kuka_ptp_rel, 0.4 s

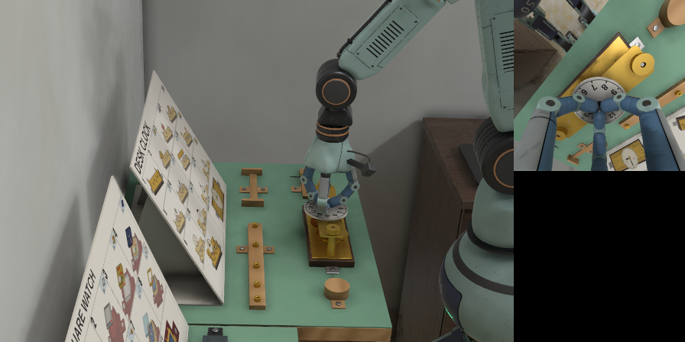R joints 5 -4 135 2 37 -21, 286 -24 875, 0 0 -100, 96 26 0, 6, tips 0 -11 132, 10 5 133, -9 5 133. Torso joints 166. Base. Camera 470 1387 1687, -3 -89 -46, -100 2 4

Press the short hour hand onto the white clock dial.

GRIP(0.0)
SET_thumb({thumb_x 0.0, thumb_y -11.3, thumb_z 10.4})
SET_index({index_x 15.5, index_y 8.6, index_z 17.6})
SET_middle({middle_x -14.9, middle_y 9.0, middle_z 18.1})
